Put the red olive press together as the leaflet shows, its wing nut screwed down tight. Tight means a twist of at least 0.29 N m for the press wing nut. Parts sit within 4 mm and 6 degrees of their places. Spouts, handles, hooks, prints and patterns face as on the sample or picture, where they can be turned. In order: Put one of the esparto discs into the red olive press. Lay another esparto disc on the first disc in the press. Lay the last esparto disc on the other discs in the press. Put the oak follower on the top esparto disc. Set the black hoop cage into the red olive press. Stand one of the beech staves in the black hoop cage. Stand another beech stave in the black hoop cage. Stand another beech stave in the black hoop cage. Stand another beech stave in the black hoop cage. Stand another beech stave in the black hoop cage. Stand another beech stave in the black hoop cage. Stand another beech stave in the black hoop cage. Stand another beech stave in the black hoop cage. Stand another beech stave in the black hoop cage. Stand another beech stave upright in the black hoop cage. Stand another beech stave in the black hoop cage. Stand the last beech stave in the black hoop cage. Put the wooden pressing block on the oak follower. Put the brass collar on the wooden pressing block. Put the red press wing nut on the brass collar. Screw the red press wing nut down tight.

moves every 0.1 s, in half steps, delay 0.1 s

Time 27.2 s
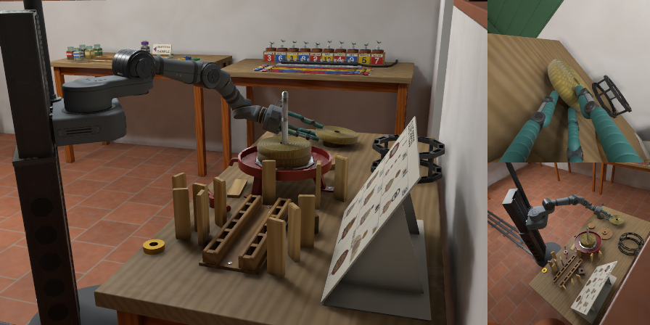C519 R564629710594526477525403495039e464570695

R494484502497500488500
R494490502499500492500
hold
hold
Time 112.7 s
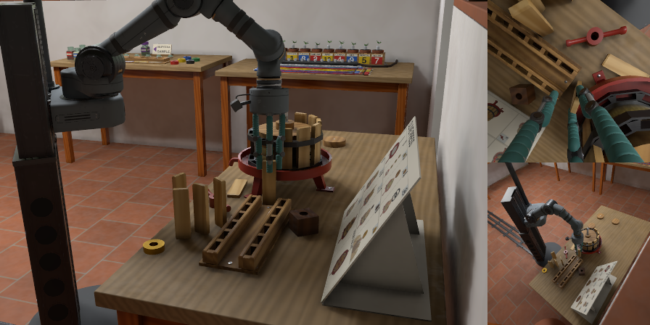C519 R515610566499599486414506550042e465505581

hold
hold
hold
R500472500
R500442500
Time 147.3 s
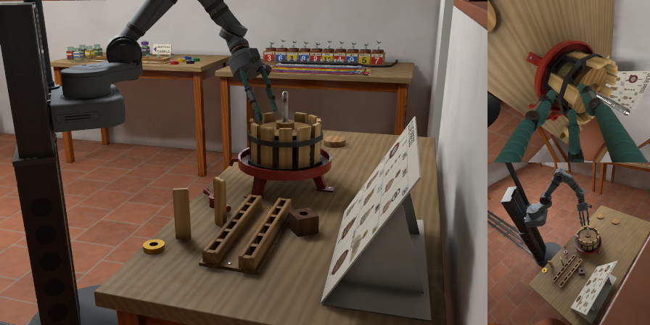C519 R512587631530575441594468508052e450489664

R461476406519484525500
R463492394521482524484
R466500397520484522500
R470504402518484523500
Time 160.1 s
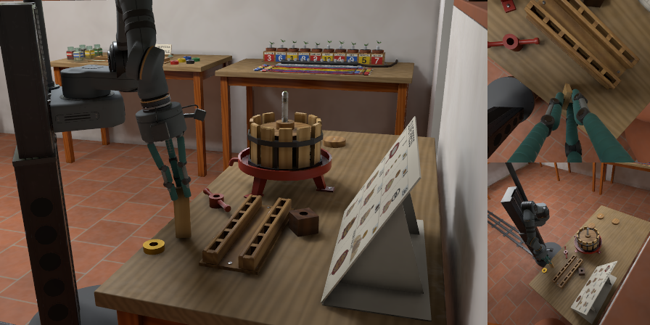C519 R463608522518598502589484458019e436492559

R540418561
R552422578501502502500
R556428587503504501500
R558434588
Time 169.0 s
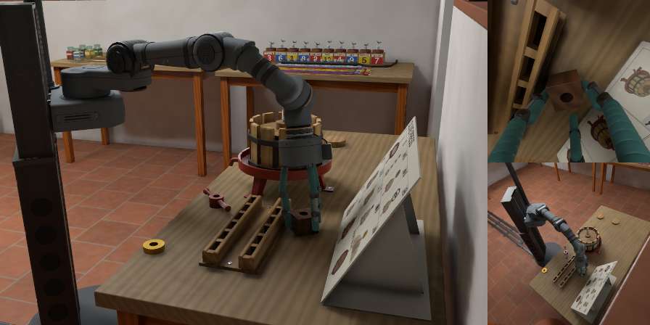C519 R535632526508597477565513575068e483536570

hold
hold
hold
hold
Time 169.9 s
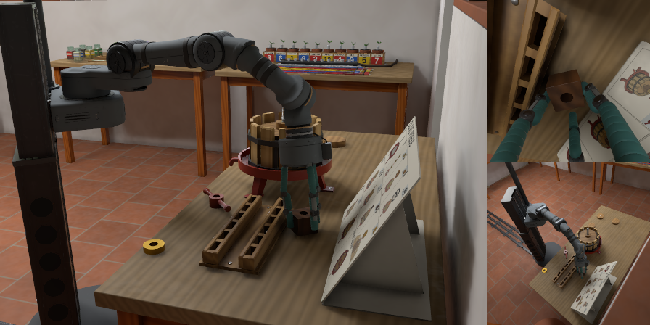C519 R535630526508597477565513575063e483535570

R492408549501514502500
R491402567501516502500
R488408574501518502500
R486412577502520504500
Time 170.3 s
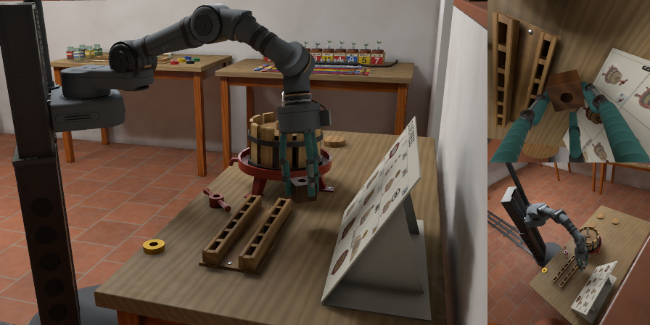C519 R534611535507597477571511569063e481518578

R487412579502522504500
R488414581501522502500
R486416582501522502500
R487416583503522503500
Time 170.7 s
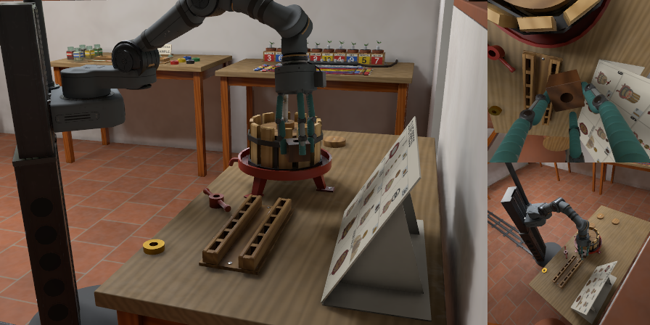C519 R532592552503597476581511557063e477504592

R487416583503522501500
R487418583501522502500
R487422588499522503500
R488428592499522503500
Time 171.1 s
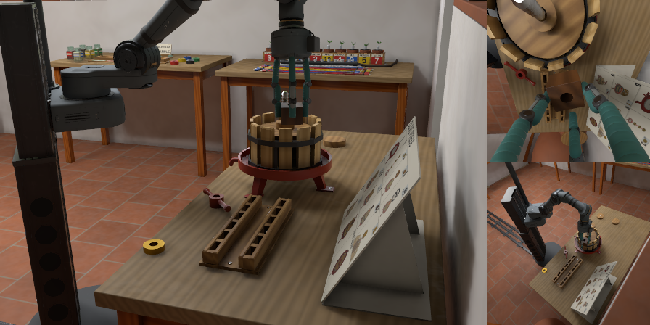C519 R529573570499597477590511543063e473495603

R490436595499524503500
R491454593501522502500
R493476583501520502500
R495494561499514503500
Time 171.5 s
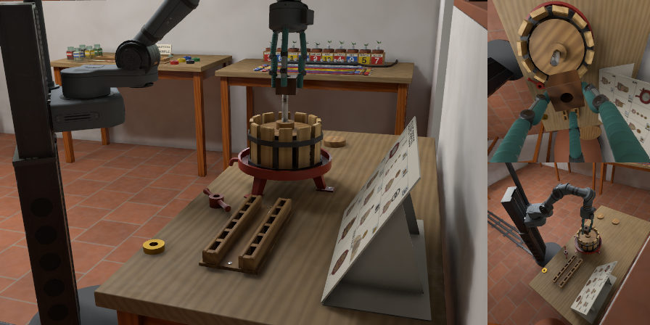C519 R526559589494597477595512527063e472492615

R499502539501510502500
R499504518
R500502504
hold
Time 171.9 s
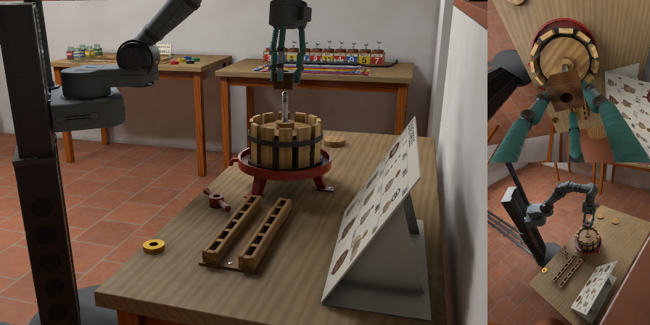C519 R526559599492597477597513519063e473493620

hold
R501512502498500501500
R500524504
R501530502497498499500
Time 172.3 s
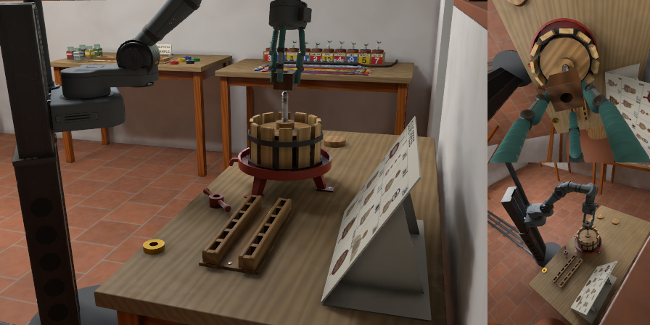C519 R526560599491597477597513519063e473493620

R500534500
R500552500500500500500
R500568500
R500566500
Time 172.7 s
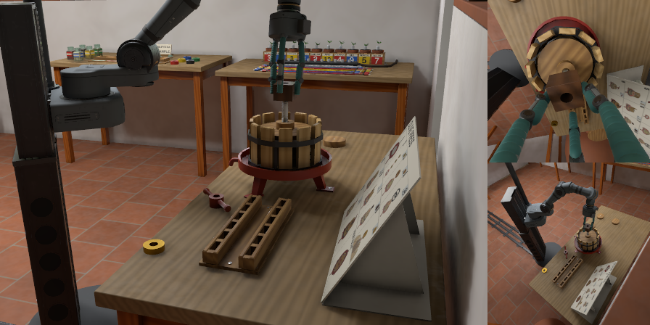C519 R526569599491597476597514520063e473493622

R501552502
R500538500
R499526498
R500512500
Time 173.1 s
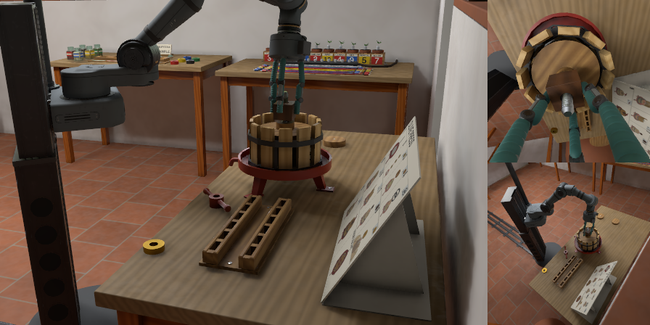C519 R526581600491597476597514520063e475495622

hold
hold
R500500500500500500514
hold
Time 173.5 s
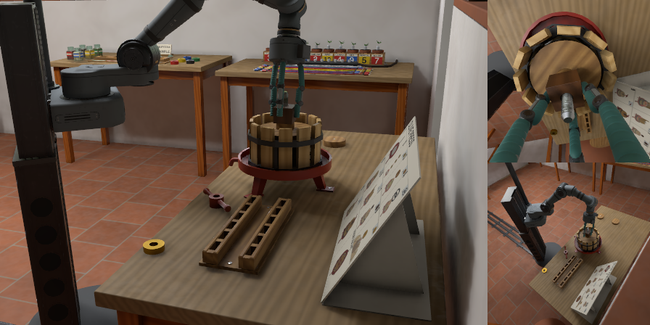C519 R526583599492597476597513520063e475496622

hold
hold
R500496500
R500474500
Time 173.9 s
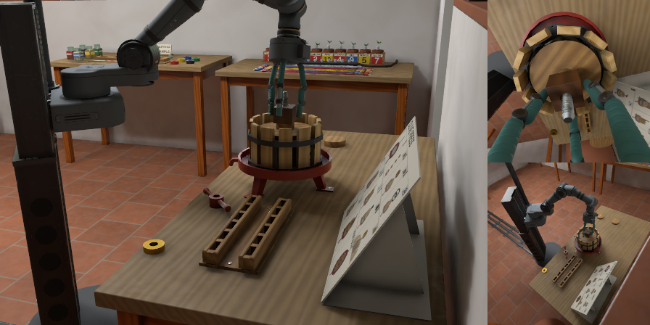C519 R526583599492597476597513520077e475496622

R500450500
R497432499
R492428490
R473450466502504499500
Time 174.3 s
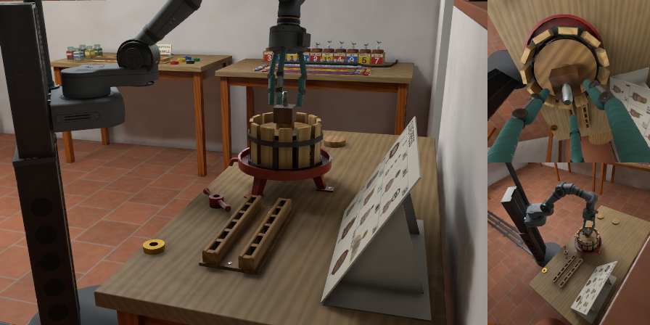C519 R526573599492597476597513520077e473493622

R451482440506508498500
R435514421506508498500
R425536414506510498489
R426548416506510498500
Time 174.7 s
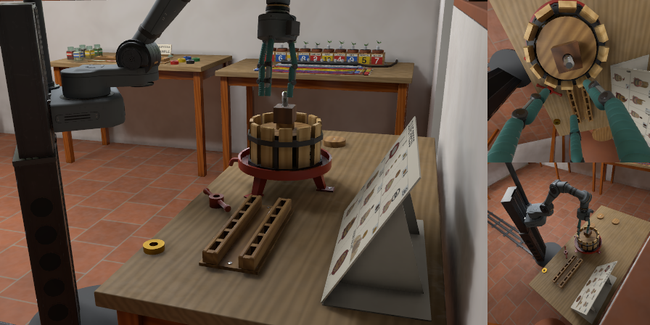C519 R516568588493598479598511516077e464487615

R428550415505510496500
R429552417505508496500
R427552418506508498500
R429552417506510498500
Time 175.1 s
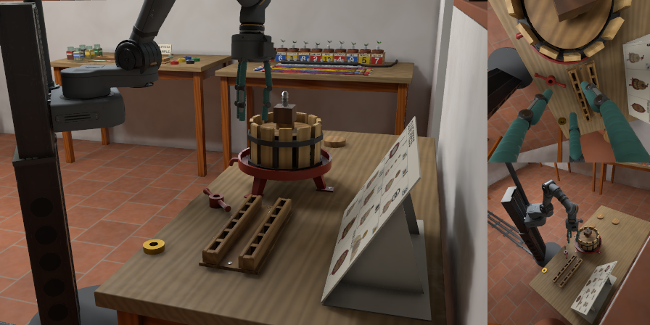C519 R500579569495599484599507509066e455483605

R428554415506510498500
R428556415506510498500
R429554417506508498500
R429554417506508498500
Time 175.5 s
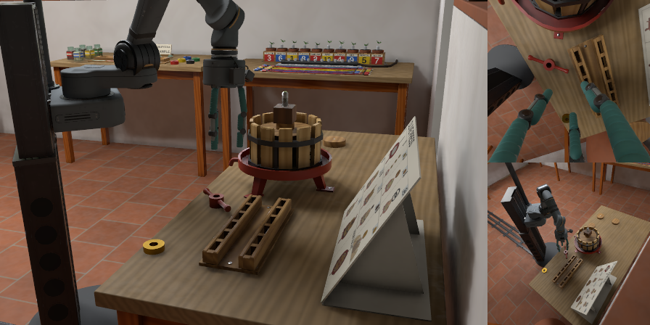C519 R484591551496599489600505502066e451484591

R431554418505510496500
R429556417505510496500
R429556417506508498500
R430556419506508498500
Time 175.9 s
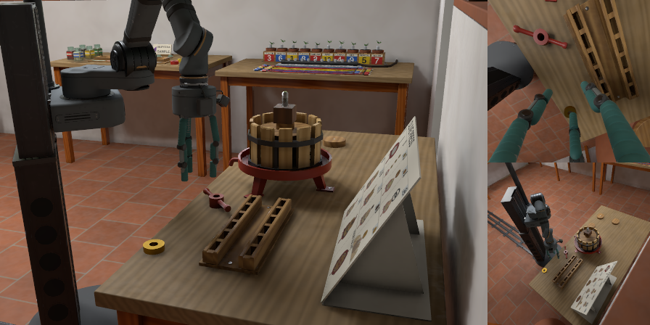C519 R468604532498600495600502495066e446489572

R432558420506510498500
R440556428504508498500
R449552439501506497500e469538424
R463540459501504497500e474526448
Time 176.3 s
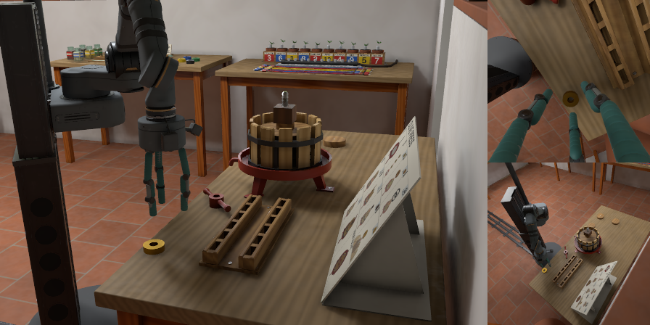C519 R453617515499600500599501489066e440498552

R477526475500504500500
R491512489
hold
hold
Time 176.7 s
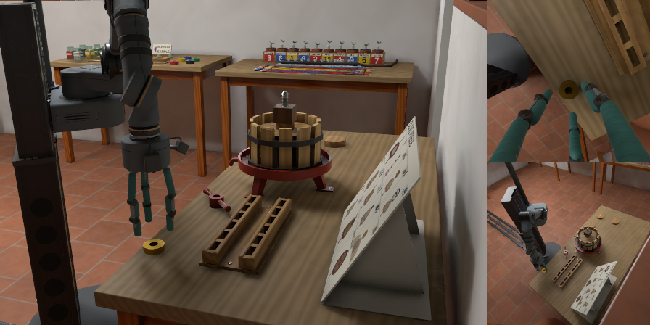C519 R448623509499600501599501486066e436503544

R500500500
R500502500
R501516502
R500532500
